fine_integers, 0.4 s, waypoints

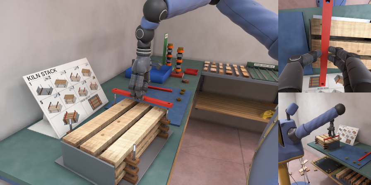R 650 -6 1037, 0 3 -100, -16 99 3, 18, tips 0 -21 176, 15 19 178, -15 19 178. Base. Camera 193 617 1372, 55 -74 -39, -79 -61 5
65002,-589,103743,2468,-31301,-512,1798,0,-2127,17588,1517,1915,17776,-1517,1927,17772,0,0,0

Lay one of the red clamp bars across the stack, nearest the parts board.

64901,-140,102227,2360,-31304,-545,309,0,-83,16678,1517,280,17132,-1517,382,17123,-9,-3,1
